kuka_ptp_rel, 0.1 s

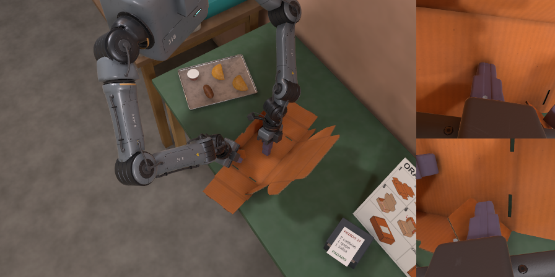R joints 43 41 -103 101 -17 -30 119, 325 -78 43, 21 41 -89, 5 -91 -40, 0. L joints 41 23 -86 77 -43 -26 114, 391 24 16, 6 -32 -95, -15 -94 31, 0. Torso joints 587. Base. Camera 823 -812 1618, -35 40 -85, 82 57 -7

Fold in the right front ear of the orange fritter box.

R: PTP_REL {A1 -0.94, A2 -0.58, A3 0.26, A4 -0.05, A5 0.46, A6 -0.86, A7 1.04}
R: GRIP(2.1)
L: GRIP(0.2)
